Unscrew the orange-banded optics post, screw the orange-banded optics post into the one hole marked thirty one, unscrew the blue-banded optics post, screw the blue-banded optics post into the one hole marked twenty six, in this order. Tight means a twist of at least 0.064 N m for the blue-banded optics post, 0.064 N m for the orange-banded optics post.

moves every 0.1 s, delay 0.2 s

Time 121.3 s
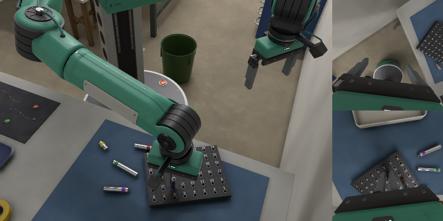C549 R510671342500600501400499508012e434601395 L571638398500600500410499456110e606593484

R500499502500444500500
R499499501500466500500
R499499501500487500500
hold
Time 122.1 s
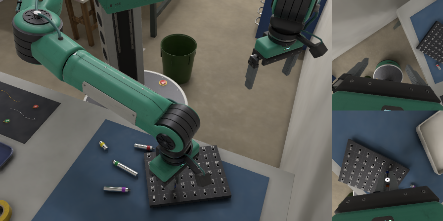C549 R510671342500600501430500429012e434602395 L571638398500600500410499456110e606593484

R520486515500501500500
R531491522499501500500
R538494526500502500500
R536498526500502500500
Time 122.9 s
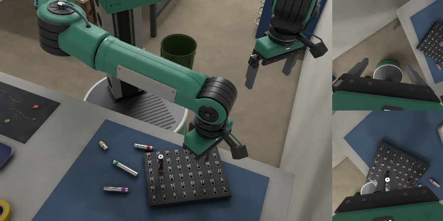C549 R531665356499600501427500432012e449600398 L571638398500600500410499456110e606593484

R501502502
R499501501
R499500501
hold
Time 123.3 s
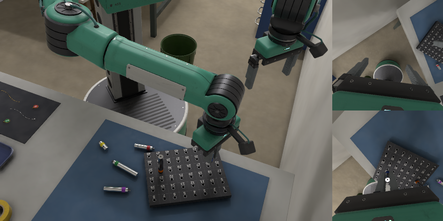C549 R534666357500600501426500433012e450600399 L571638398500600500410499456110e606593484

hold
R499503502
R498506502e505503501
R498507502e505503501
R499505502
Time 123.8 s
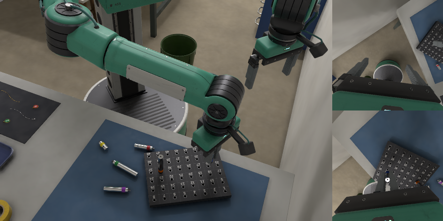C549 R534668358500600501426500433012e450601399 L571638398500600500410499456110e606594484

R499504502
R499502501
R499501500
R499500501
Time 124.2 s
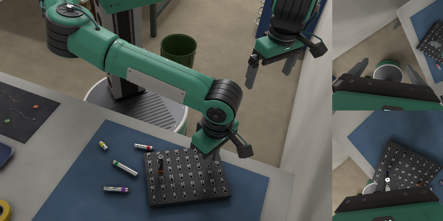C549 R533670358500600501426500433012e450602399 L571638398500600500410499456110e606593484

hold
hold
hold
R499499501
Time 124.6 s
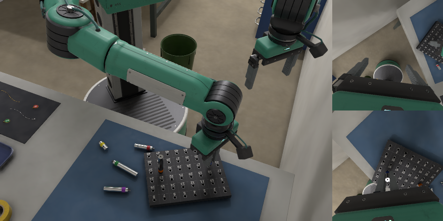C549 R533671358500600501426500433012e450602399 L571638398500600500410499456110e606594484

R499500500
R499502500
R499502501
R499501501
R499501501500500500500
hold
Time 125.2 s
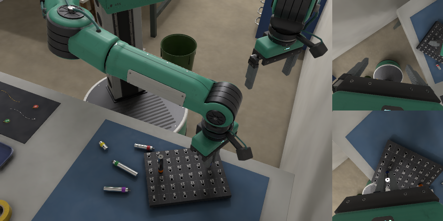C549 R533672358499600501426500433012e450602399 L571638398500600500410499456110e606593484

hold
R499501501500524500500
R499500501500548501500
R499500501500558501500
R499500501500558500500
R499500501500558501500
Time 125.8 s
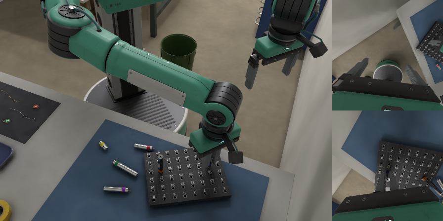C549 R533672358499600501404499472012e451602399 L571638398500600500410499456110e606594484

R499500501500558501500
R499500501500558501500e506498502 Le498500498
R499500501500558501500
R499500501500557501500
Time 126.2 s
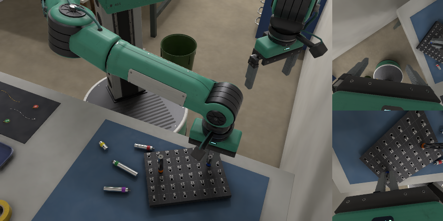C549 R533672358499600501417499556012e451601399 L571638398500600500410499456110e606593484

R499500501500557501500
R499500501500558501500
R499500501500558501500
R499500501500558501500
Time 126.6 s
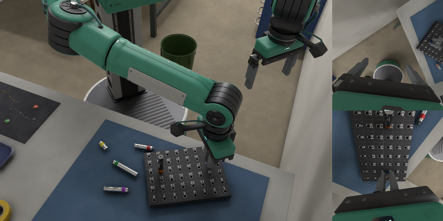C549 R533672358500600501488499599012e451600399 L571638398500600500410499456110e606593484

R499500501500558501500
R499500501500558501500e507498503
R499500501501557501500
R499500501501558500500
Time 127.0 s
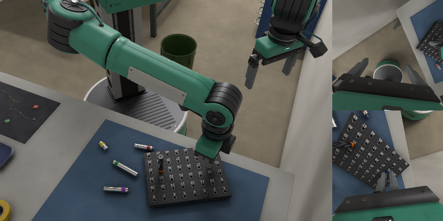C549 R533672358500600501568499573012e452598399 L571638398500600500410499456110e606593484

R499500501500558500500
R499500501500558501500
R499500501500559500500e507497502
R499500501500558500500
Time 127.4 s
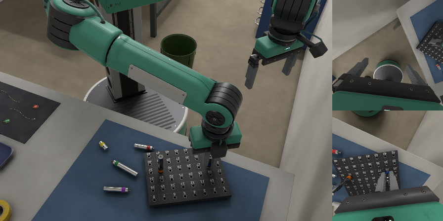C549 R533672358500600501600500496012e453596400 L571638398500600500410499456110e606593484

R499500501500558501500
R499500501500558501500
R499500501500557500500
R499500501500558501500
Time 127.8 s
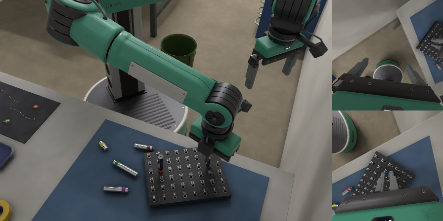C549 R533672358500600501561501421012e453594400 L571638398500600500410499456110e606593484

R499500501500554501500
R499499501500533500500
R499499501500512500500
hold
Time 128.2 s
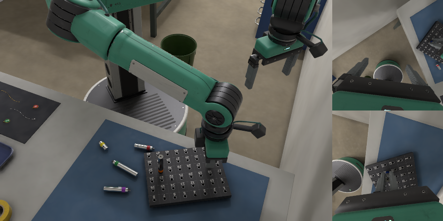C549 R533672358500600501487501401012e454592401 L571638398500600500410499456110e606593484

hold
R499500501500500500510
R499500501500500500508
hold
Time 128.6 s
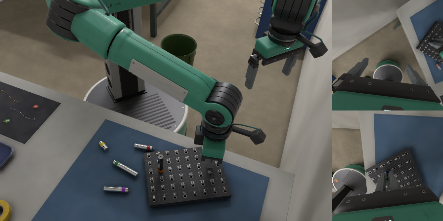C549 R533672358500600501482501402012e454592401 L571638398500600500410499456110e606593484

hold
R499498501500496500500
R499498501500475500500
R499499501500453500500
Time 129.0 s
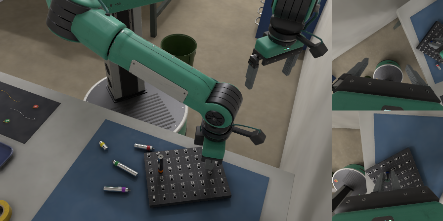C549 R533672358500600501482501402020e454592401 L571638398500600500410499456110e606593484

R499499500500442500500
R499498501500440499500
R499498501500441499500e503506500
R499498501500441500500
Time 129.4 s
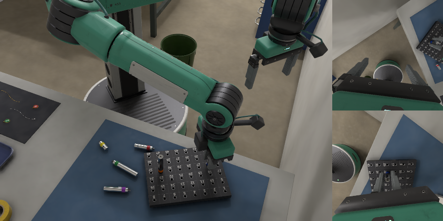C549 R534672357499600501549502413020e453595400 L571638398500600500410499456110e606593484

R499498501500441500500
R499499501500440499500
R498500501500441499500
R498500501500441500500
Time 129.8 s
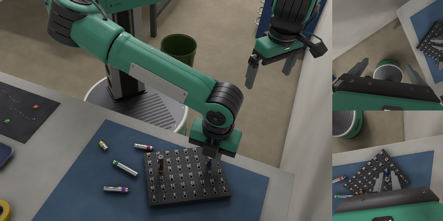C549 R533671358499600502599501483020e453596400 L571638398499600500410499456110e606593484

R499499501500441500500
R500498501500441499500
R499499501500440499500
R498500501500441499500
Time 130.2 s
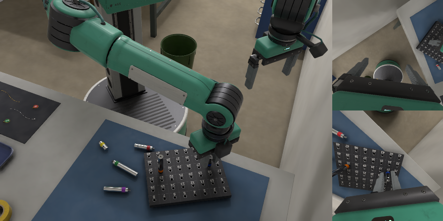C549 R534672358499600502575500566020e452598399 L571638398500600500410499456110e606593484

R498499501500441500500
R499499501500440500500
R500499501500440500500e506503502
R499499501501440500500
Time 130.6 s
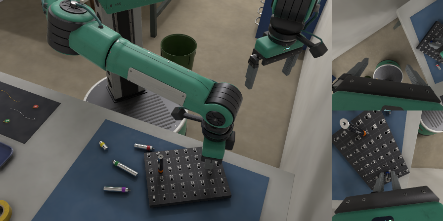C549 R533672358499600501496499600020e451600399 L571638398500600500410499456110e606593484

R499498501501441499500
R499499501500440499500
R499499500500441499500
R499500501500441500500
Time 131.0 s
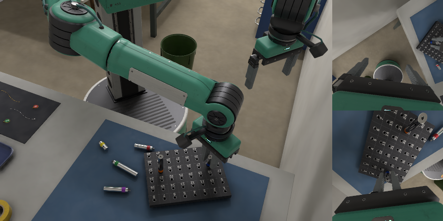C549 R533672358499600502419498559020e451601399 L571638398500600500410499456110e606593484

R499500501500441500500
R499499501500440500500
R499498501500441500500
R499498501500445500480
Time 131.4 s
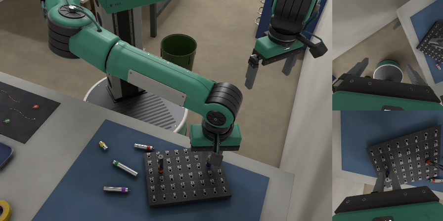C549 R533672357499600501403499475020e451602399 L571638398500600500410499456110e606593484

R499499501500465500500
R499500501500487500500
hold
R499500501500504500500
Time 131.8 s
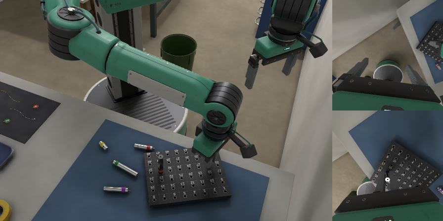C549 R533671358499600501438500422012e451603399 L571638398500600500410499456110e606593484

R499500501500525500500
R499500501500548500500e505499501
R499500501500559500500 Le498504497
R499500501500559500500
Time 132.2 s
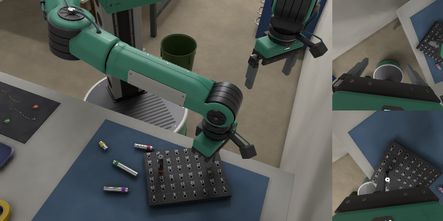C549 R533672358499600501420500440012e451602399 L571638398500600500410499456110e606593484

R499500501500560501500
R498500501500560501500
R499500501500560501500
R499500501500561501500e507498503
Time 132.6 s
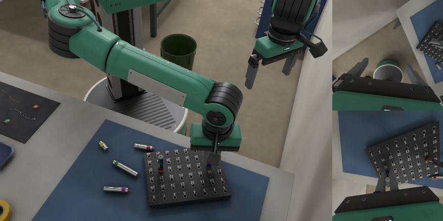C549 R533672358499600501403499524012e451602399 L571638398500600500410499456110e606594484

R499500501500560501500
R499500501500560501500
R499500501500560501500
R499500501500559501500
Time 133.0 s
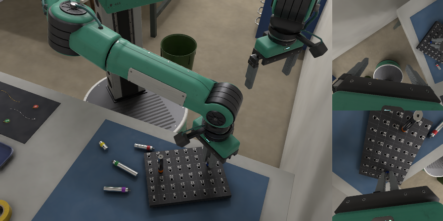C549 R533672358499600502459498591012e451600399 L571638398500600500410499456110e606594484

R499499501500560501500
R499499501500560501500
R499499501500560501500e507496503
R499499501500561501500
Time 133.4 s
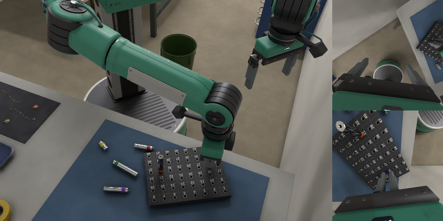C549 R533672358500600501545499589012e451599399 L571638398500600500410499456110e606594484

R499499501500561501500
R499499501501559501500
R499499501501560500500
R499499501500560500500
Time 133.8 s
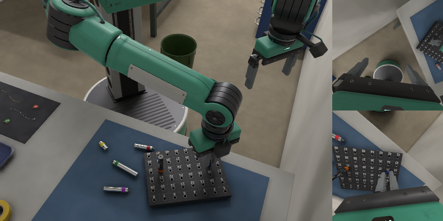C549 R533672358500600501598500520012e452596400 L571638398500600500410499456110e606594484

R499499500500560501500
R499499500500559500500
R499499500500560500500e507497503
R499499500500561501500
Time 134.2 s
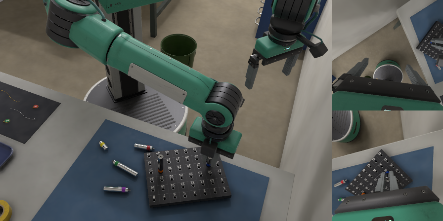C549 R533672358500600501577501437012e453595400 L571638398500600500410499456110e606594484

R499499501500560500500
R499499501500556500500
R499499501500535501500
hold
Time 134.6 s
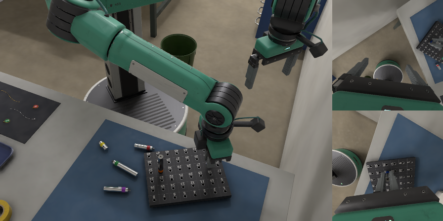C549 R533672358500600501499501400012e454592401 L571638398500600500410499456110e606594484

hold
R499499501500500500500
hold
hold
R499499501500500500510
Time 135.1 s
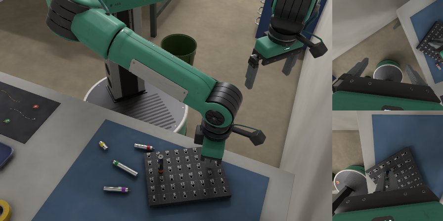C549 R533672358500600501478501402012e454592401 L571638398500600500410499456110e606594484

R499499501500500500509
hold
hold
R499499501500496500500
R499499501500475500500
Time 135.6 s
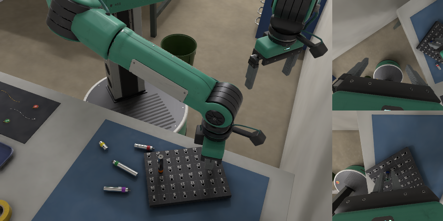C549 R533672358500600501478501402021e454592401 L571638398500600500410499456110e606594484

R499499501500453500500
R498499500500443500500
R499499500500440499500
R499499501500440499500
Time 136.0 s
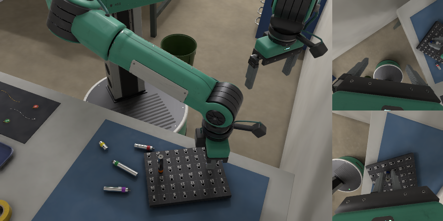C549 R533672358499600501524501403021e454594400 L571638398500600500410499456110e606594484

R499499502500440500500
R499500501500439500500
R499500501500441499500
R499499501500441499500e503504501
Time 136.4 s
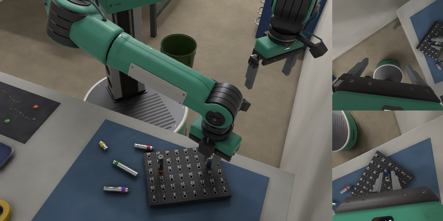C549 R533672358499600502591501460021e453597400 L571638398500600500410499456110e606594484

R498498501500440500500
R499498501500440500500
R499499501500440499500
R499499501500440499500
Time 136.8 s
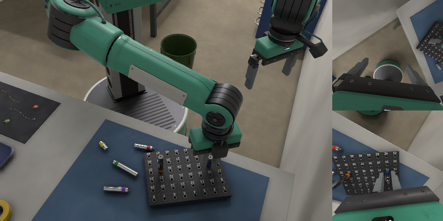C549 R533672358499600502589500546021e453598400 L571638398500600500410499456110e606594484

R498500501500440500500
R499500501500440500500
R499499501501441499500
R499498501501441499500
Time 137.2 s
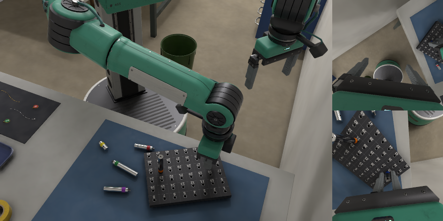C549 R533672358499600501519499598021e452600399 L571638398500600500410499456110e606594484

R499499501500441499500
R499499501500440500500
R499499501500441500500
R499499501500440499500
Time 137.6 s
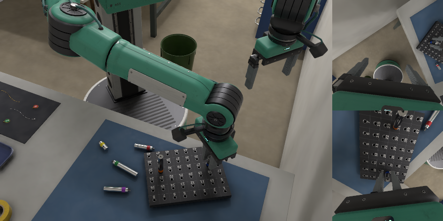C549 R533672358499600501436498577021e451601399 L571638398500600500410499456110e606594484

R499499501500440499500
R499499501500441500500e505503501
R499499501500441500500
R499499501500440500500
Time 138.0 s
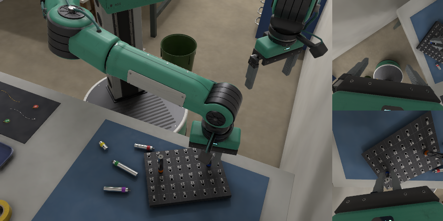C549 R533672357499600501400499498021e451602399 L571638398500600500410499456110e606594484

R499499501500444500479
R499499501500464500500
R499499501
R499500501500498500500
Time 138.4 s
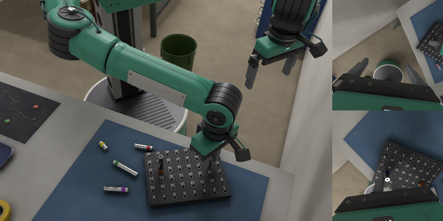C549 R533672357499600501434500425013e451603399 L571638398500600500410499456110e606594484

R499500501500504500500
R499500501500525500500
R499500501500548500500
R499500501500559500500
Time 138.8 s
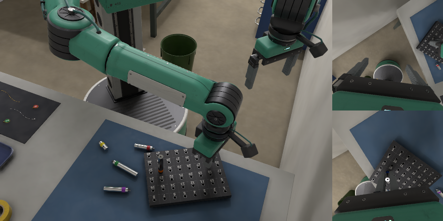C549 R533672358499600501436500423012e451603399 L571638398500600500410499456110e606594484

R499500501500560500500e506497502 Le498500498
R499500501500561500500
R499500501500561501500
R499500501500560501500
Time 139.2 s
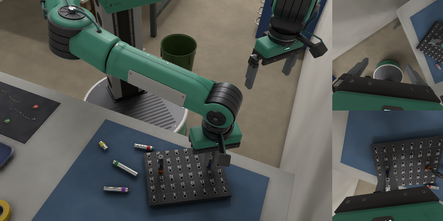C549 R533672358499600501400499502012e451601399 L571638398500600500410499456110e606593484

R499500501500560501500
R499499501500560501500
R499499501500560501500
R499499501500560501500
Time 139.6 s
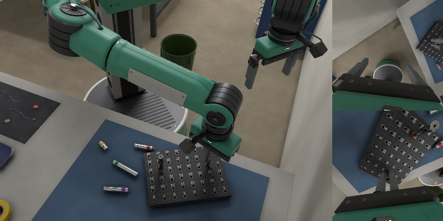C549 R533672358499600502440498580012e451601399 L571638398500600500410499456110e606593484

R499499501500561501500
R499499501500560501500
R499499501500560501500e507496503
R499499501500559501500
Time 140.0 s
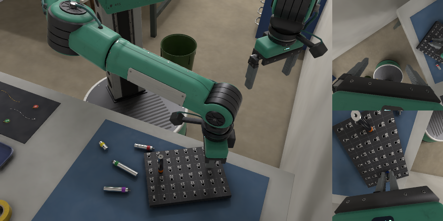C549 R533672358500600502525499597012e451600399 L571638398500600500410499456110e606593484

R499499501500559501500
R499499501501560501500
R499499501501560501500
R499499501500559501500
